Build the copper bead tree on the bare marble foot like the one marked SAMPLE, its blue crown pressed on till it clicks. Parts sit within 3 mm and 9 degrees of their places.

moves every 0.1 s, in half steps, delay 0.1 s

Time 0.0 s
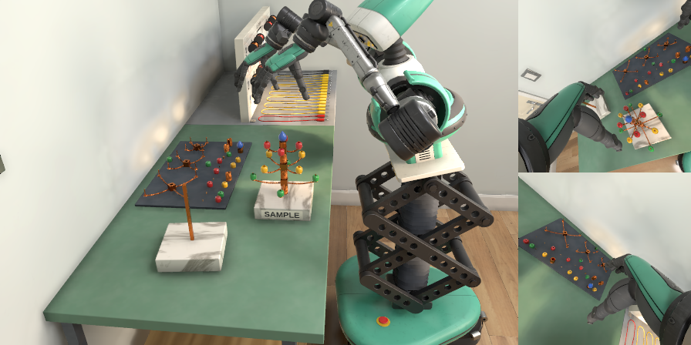C528 R492615607499600500400499509096t515488623i521606624m504606625r487607622l472604602e543590683 L508598531501600500600499491096t515512623i521394624m504394625r487393622l472396602e569597468

hold
Rm500498500
Ri498500500m500481499r500489501l500498501
Ri496500500m500456485r500458494l502476507
Ri495500500m502445462r502437467l506446496
Rm502459456r503450448l507439468
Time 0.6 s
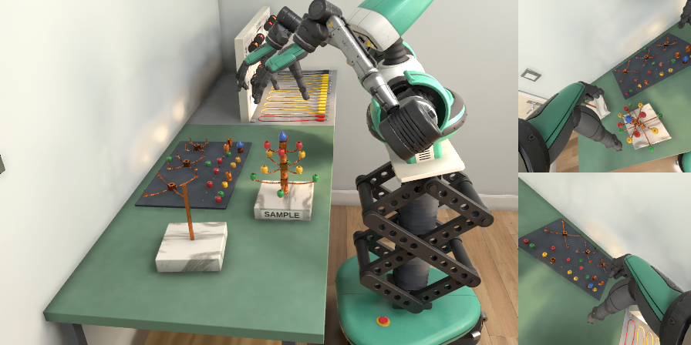C528 R492615607499600500400499509086t515488623i518605624m504572617r487577620l473589608e543590683 L508598531501600500600499491096t515512623i521394624m504394625r487393622l472396602e569597468

Ri498500500m502483469r502477457l505462455
Rl501489465
Rm500499494l500500486
Rm500500496r500500498l500501494
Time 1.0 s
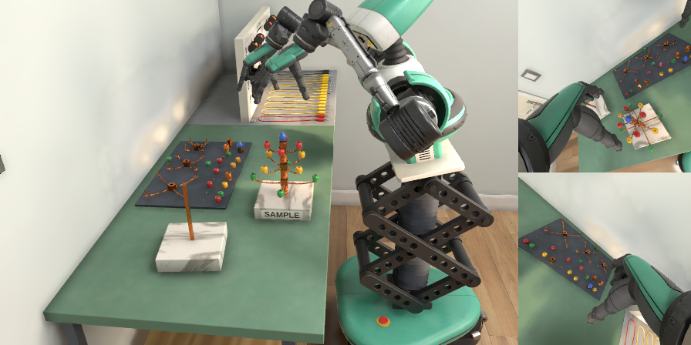C528 R492615607499600500400499509072t515488623i516605624m506544578r490539571l478538564e543590683 L508598531501600500600499491096t515512623i521394624m504394625r487393622l472396602e569597468

R502490500m500500497r500500498 L502492500e492502501
R504474501500500502500r500500498e503488496 L504474499500500502500e479498505
R504458499r500500498e503478494 L504458499e472490508
R504454499e505470493 L504454501e470486509
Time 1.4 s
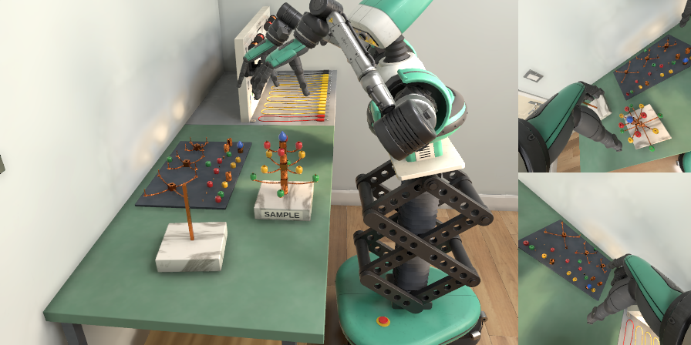C528 R493611607499600500400499509072t515488623i515605624m506544575r490539569l478539560e543589683 L509594531500600500600500491096t515512623i521394624m504394625r487393622l472396602e567597468

R500464500r500500498e507468495 L500464500e472488512
R496482501500500498500r500501499e504478499 L496480499e472500512
R496500501r500501499e498496500 L494498501500500498500e474516512
hold
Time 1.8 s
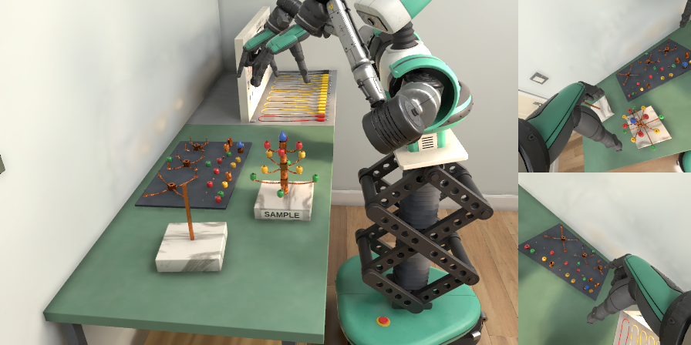C528 R493604607499600500400499509072t515488623i515605624m506544575r490540567l478539560e544583682 L509587531500600500600500491096t515512623i521394624m504394625r487393622l472396602e561595471

R498502500
hold
hold
B500501502
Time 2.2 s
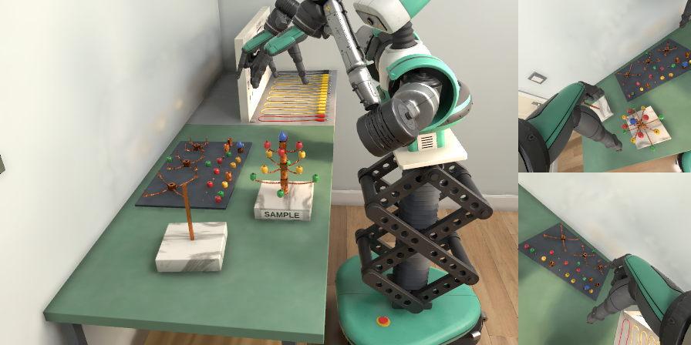C528 R492605607499600500400499509072t515488623i515605624m506544575r490540566l478539560e544583682 L508588531501600500600499491096t515512623i521394624m504394625r487393622l472396602e559596472

B500507510
B500517523
B501527536
L501502484 B501535548
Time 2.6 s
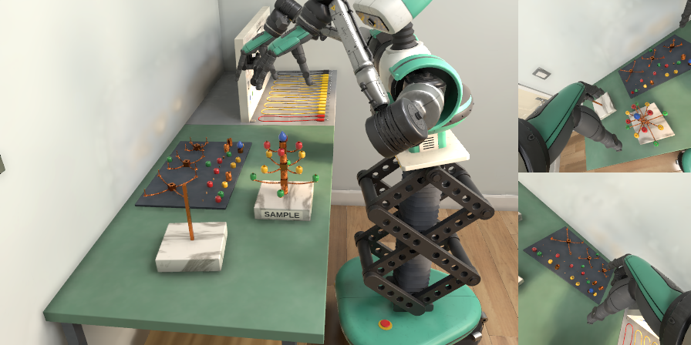C528 R491605598499600499400499504072t515488623i515605624m506544575r490540566l478539560e541583676 L511587523501600499600499495096t515512623i521394624m504394625r487393622l472396602e562596467

B500542558
B499548566
L504498499500500500500 B499552571
B499554574
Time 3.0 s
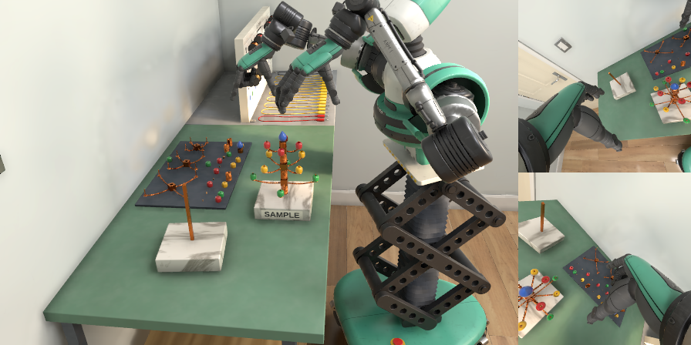C528 R491605555500600500401500486072t515488623i515605624m506544575r490540566l478539560e526583645 L523588485501600500599499513096t515512623i521394624m504394625r487393622l472396602e583596442

B499554575
B499553574
B500549569
B500544561
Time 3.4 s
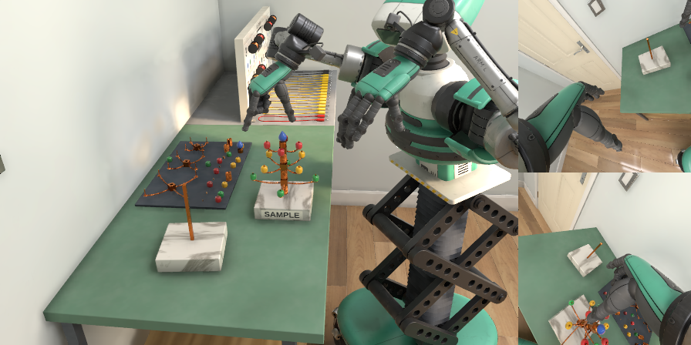C528 R501605504500600500407500464072t515488623i515605624m506544575r490540566l478539560e515583600 L548588443501600500594499535096t515512623i521394624m504394625r487393622l472396602e616596415

B500538552
B500530542
B501521529
B501511515
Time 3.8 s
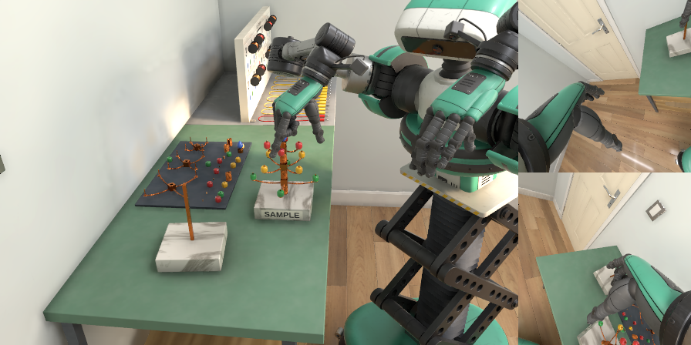C528 R514605473499600500413499451072t515488623i515605624m506544575r490540566l478539560e514583567 L570588420501600501587499549096t515512623i521394624m504394625r487393622l472396602e643596401

hold
hold
hold
hold
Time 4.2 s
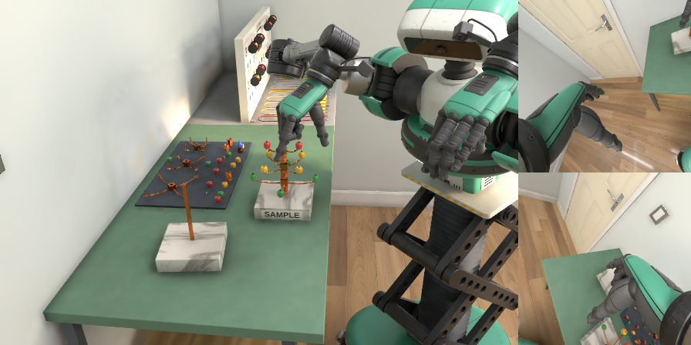C528 R515605471499600500414499450072t515488623i515605624m506544575r490540566l478539560e514583562 L571588419501600500587499550096t515512623i521394624m504394625r487393622l472396602e648596399

hold
hold
hold
hold
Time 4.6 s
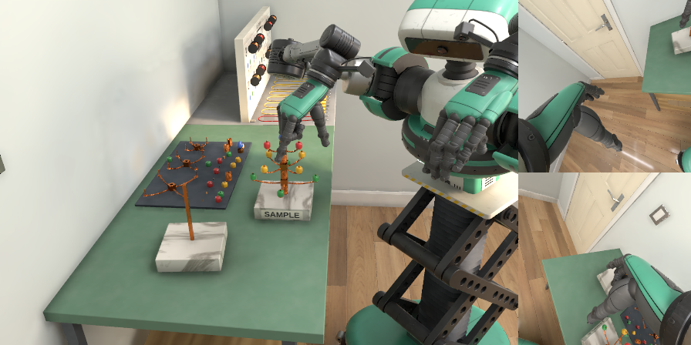C528 R515605471499600500414499450072t515488623i515605624m506544575r490540566l478539560e514583562 L572588418501600500587499550096t515512623i521394624m504394625r487393622l472396602e647596399

hold
hold
E493499
E471496
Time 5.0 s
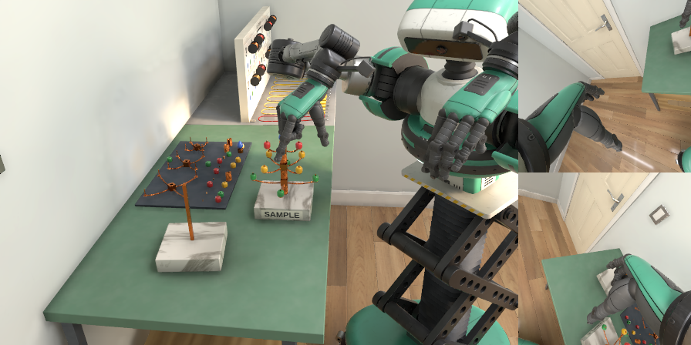C528 R515605471499600500414499450072t515488623i515605624m506544575r490540566l478539560e514583562 L572588418501600500587499550096t515512623i521394624m504394625r487393622l472396602e647596399

E439492
E405487
E378483
E362481
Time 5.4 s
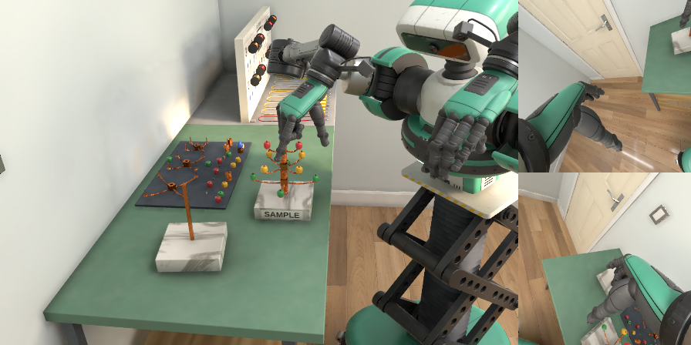C528 R515605471499600500414499450072t515488623i515605624m506544575r490540566l478539560e514583562 L572588418501600500587499550096t515512623i521394624m504394625r487393622l472396602e647596399

E359481
E370483
E393486
E427490
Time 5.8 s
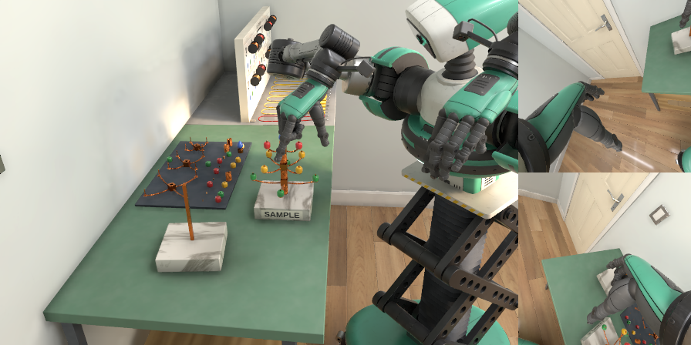C528 R515605471499600500414499450072t515488623i515605624m506544575r490540566l478539560e514583562 L572588418501600500587499550096t515512623i521394624m504394625r487393622l472396602e647596399

hold
hold
hold
hold
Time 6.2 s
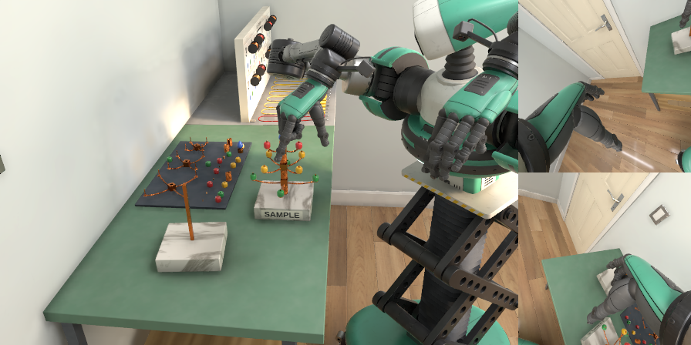C528 R515605471499600500414499450072t515488623i515605624m506544575r490540566l478539560e514583562 L572588418501600500587499550096t515512623i521394624m504394625r487393622l472396602e647596399

hold
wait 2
R484498509498502501500t500505501i500495501
R464498519496504499500t500511501i500490501
R440500532493506498500t500511501i500488501
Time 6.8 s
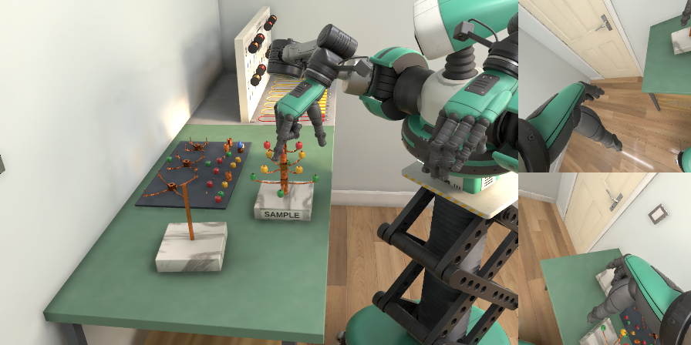C528 R513605472499600499413499451067t515491624i515602625m506544575r490540566l478539560e514583563 L572588418501600500587499550096t515512623i521394624m504394625r487393622l472396602e647596399

R427502542491508498500t500513500i500487500
R423508559491510496500t500512500i500487500
R430516576491512496500t500512500i500487500
R444524589489512499500t500513500i500487500
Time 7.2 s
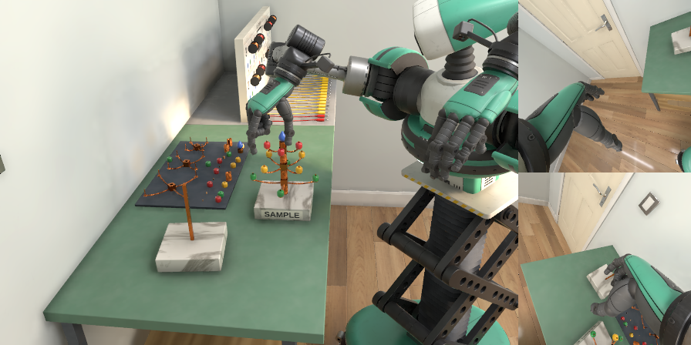C528 R497606482502600492410498456043t515507624i516585625m506544575r490540566l478539560e513588574 L572588418501600500587499550096t515512623i521394624m504394625r487393622l472396602e647596399

R457530596489512499500t500512500i500488500
R468532599491510496500t500510500i500490500
R472534599491510496500t500508500i500496500
R472536599489512499500t500502500i500497500
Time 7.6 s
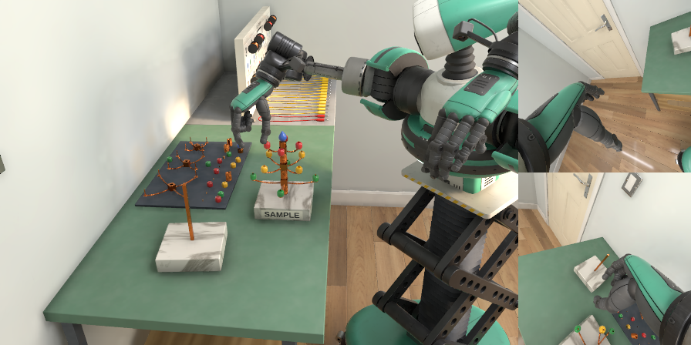C528 R489612500502599485407497463024t515519624i516572625m506544575r490540566l478539560e517595596 L572588418501600500587499550096t515512623i521394624m504394625r487393622l472396602e647596399

R472536599489512499500t500503500i499499500
R472534599491510496500t500505499i500493499m500500499r500500499l501500499
R472534599491510496500t500501500i500499500m500500499
R472536599491512496500t500506499i500494499
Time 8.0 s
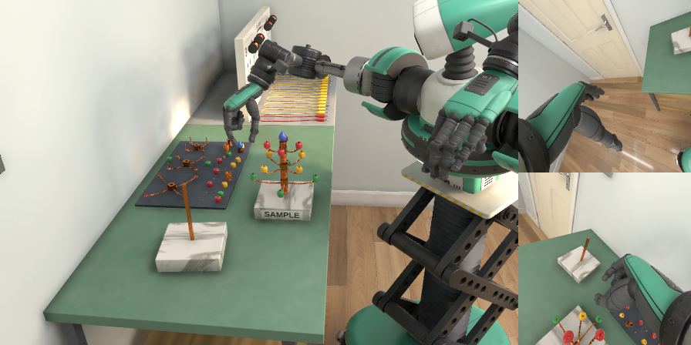C528 R482621524502597476404496472015t515525624i515567625m506544574r490540566l479539560e530601617 L572588418501600500587499550096t515512623i521394624m504394625r487393622l472396602e647596399

R473536601491512496500t500499500i500503500m500500501
R472536599491510496500
R472536599489510499500e574502541
R472534599489512499500e570506534
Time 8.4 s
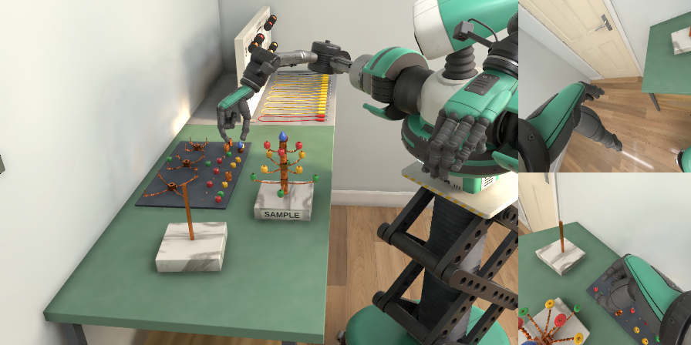C528 R476629545503595469402496481016t515525624i516569625m506544575r490540566l479539559e547602630 L572588418501600500587499550096t515512623i521394624m504394625r487393622l472396602e647596399

R472534599489512497500e562506526
R472538598491512496500
R473544595491512498500
R477558586491512498500
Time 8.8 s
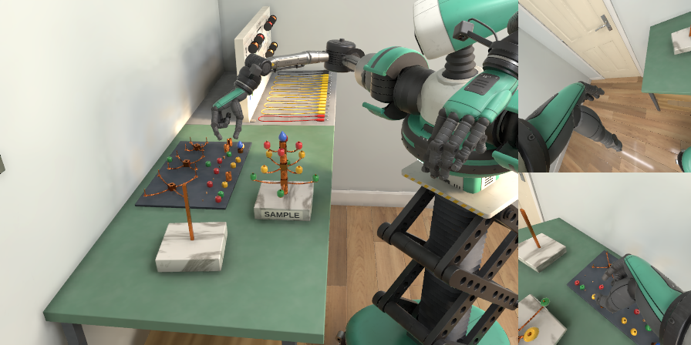C528 R469637567501592461401497490017t515525624i516570625m506544575r490540566l479539559e561603636 L572588418501600500587499550096t515512623i521394624m504394625r487393622l472396602e648596399

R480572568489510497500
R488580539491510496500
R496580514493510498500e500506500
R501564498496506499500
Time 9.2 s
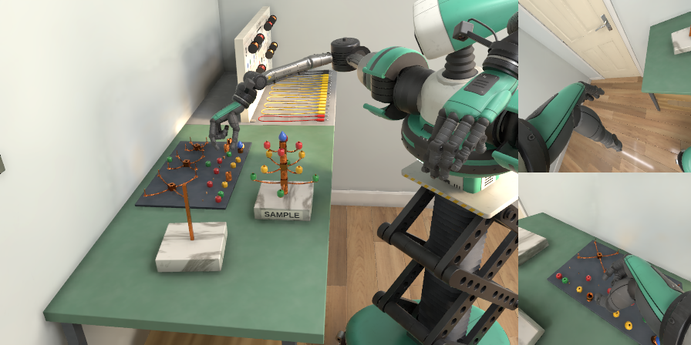C528 R466653578500589455400499498017t515525624i516570625m506544575r490540566l479539559e566602638 L572588418501600500587499550096t515512623i521394624m504394625r487393622l472396602e648596399

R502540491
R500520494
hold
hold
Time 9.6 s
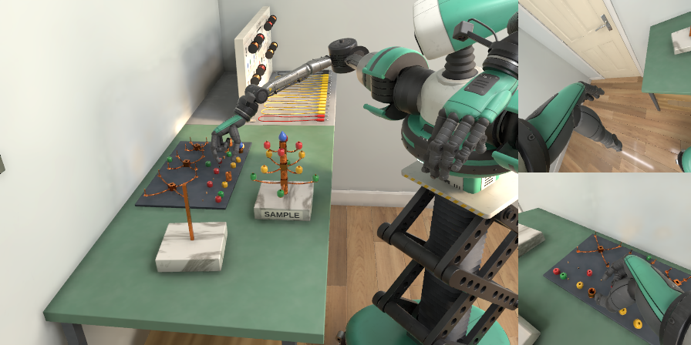C528 R466661577499588453400499499017t515525624i516570625m506544575r490540566l479539559e565603638 L572588418501600500587499550096t515512623i521394624m504394625r487393622l472396602e647596399

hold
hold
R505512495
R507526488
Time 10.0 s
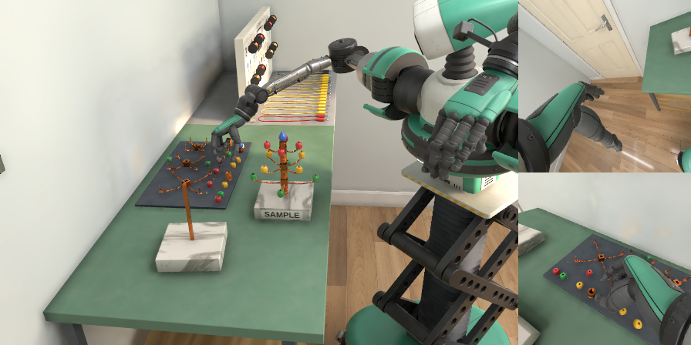C528 R466661577499589453400499499017t515525624i516570625m506544575r490540566l479539559e565603638 L572588418501600500587499550096t515512623i521394624m504394625r487393622l472396602e647596399

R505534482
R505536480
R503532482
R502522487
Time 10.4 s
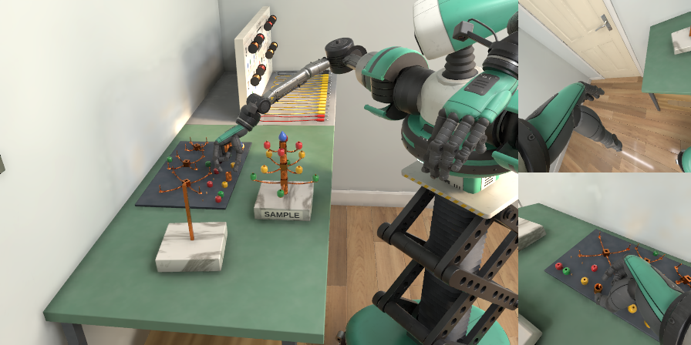C528 R467667574499589453400499499017t515525624i516570625m506544575r490540566l479539559e563603637 L572588418501600500587499550096t515512623i521394624m504394625r487393622l472396602e647596399

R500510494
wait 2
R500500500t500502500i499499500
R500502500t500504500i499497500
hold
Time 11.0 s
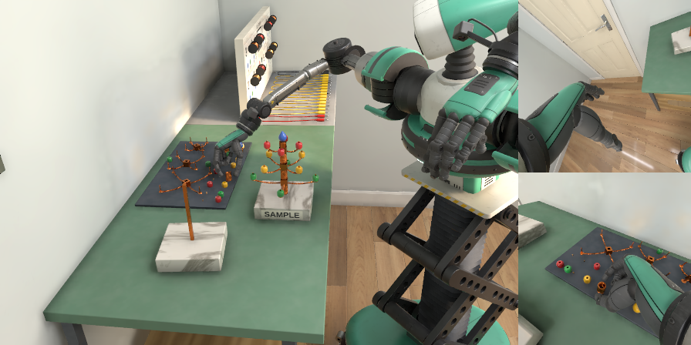C528 R467670572499589453400499499017t515525624i516569625m506544575r490540566l479539559e561603637 L572588418501600500587499550096t515512623i521394624m504394625r487393622l472396602e647596399

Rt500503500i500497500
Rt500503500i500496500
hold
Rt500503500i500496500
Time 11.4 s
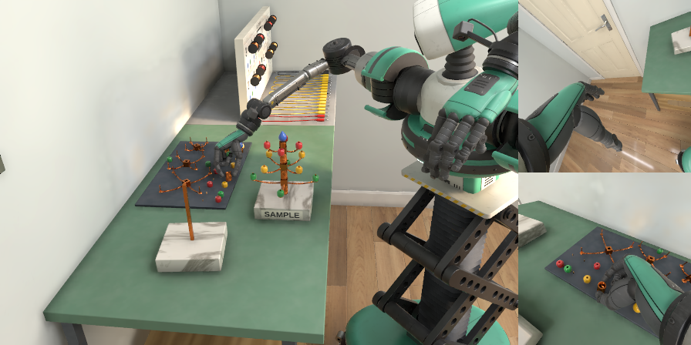C528 R467671572499589453400499499011t515529624i515566625m506544575r490540566l479539559e561603637 L572588418501600500587499550096t515512623i521394624m504394625r487393622l472396602e647596399

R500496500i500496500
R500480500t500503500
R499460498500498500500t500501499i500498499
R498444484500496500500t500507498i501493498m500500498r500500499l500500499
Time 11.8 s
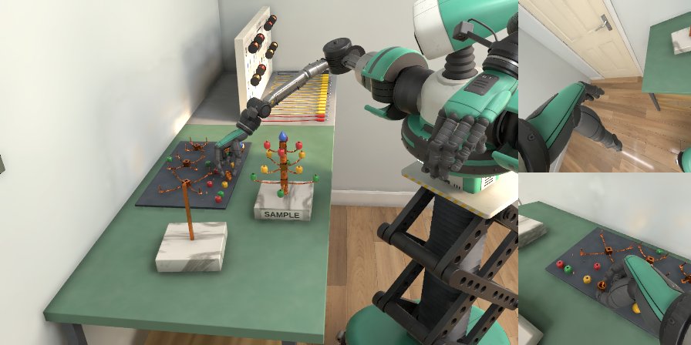C528 R467669572499588453400499499007t515531624i515563626m506544575r490540566l479539559e561603637 L572588418501600500587499550096t515512623i521394624m504394625r487393622l472396602e647596399

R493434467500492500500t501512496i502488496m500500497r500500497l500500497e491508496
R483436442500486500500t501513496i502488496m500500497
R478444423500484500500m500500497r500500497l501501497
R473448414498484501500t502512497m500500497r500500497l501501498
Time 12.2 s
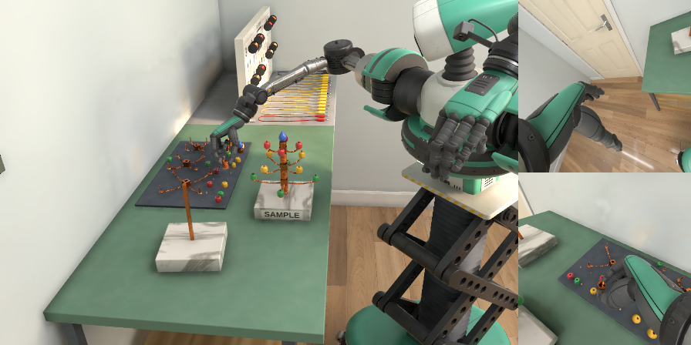C528 R466658567501589454400499495005t515532623i516561625m506544572r490540564l479539557e559604636 L572588418501600500587499550096t515512623i521394624m504394625r487393622l472396602e647597399

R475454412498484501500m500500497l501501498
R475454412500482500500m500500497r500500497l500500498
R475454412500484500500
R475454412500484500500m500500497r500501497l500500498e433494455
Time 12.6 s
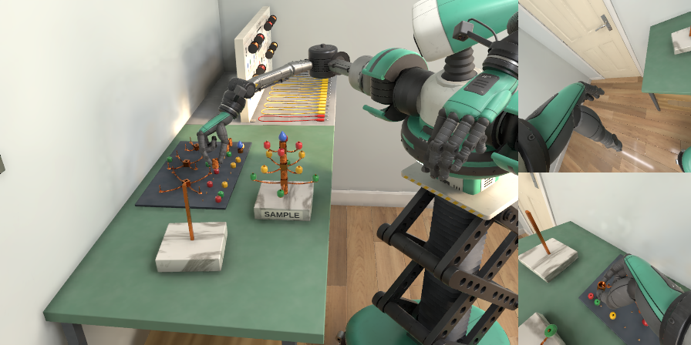C528 R460646546508588454402499480005t515533624i516561625m506544568r490540560l479540554e545604629 L572588418501600500587499550096t515512623i521394624m504394625r487393622l472396602e647597399

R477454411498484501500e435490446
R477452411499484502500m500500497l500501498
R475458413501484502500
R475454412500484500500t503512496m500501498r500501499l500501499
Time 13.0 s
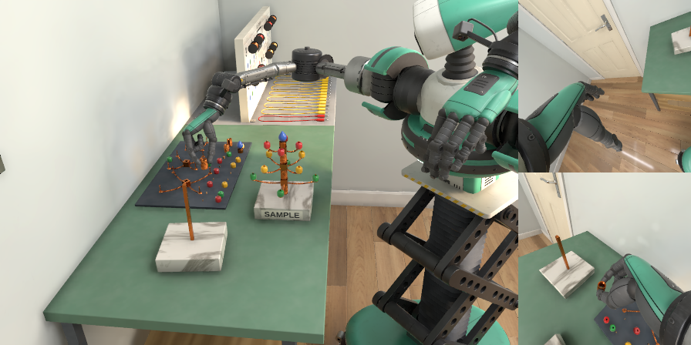C528 R455636527514588455405499468005t515533624i516561625m506544565r490541557l479540552e531603617 L572588418501600500587499550096t515512623i521394624m504394625r487393622l472396602e647596399

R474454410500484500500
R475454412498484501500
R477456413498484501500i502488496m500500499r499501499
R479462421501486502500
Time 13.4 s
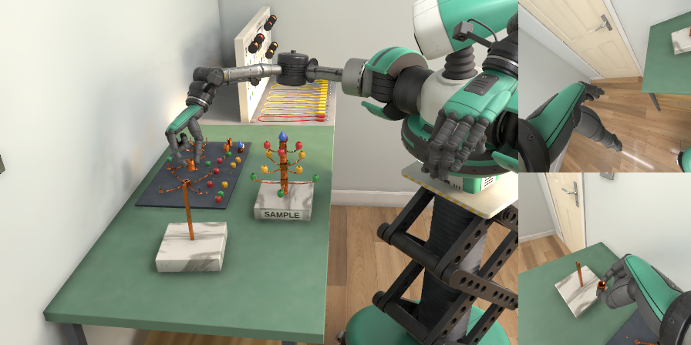C528 R450626507520588457410499457005t516533624i516561625m506545563r490542557l478541551e519601600 L572588418501600500587499550096t515512623i521394624m504394625r487393622l472396602e647596399

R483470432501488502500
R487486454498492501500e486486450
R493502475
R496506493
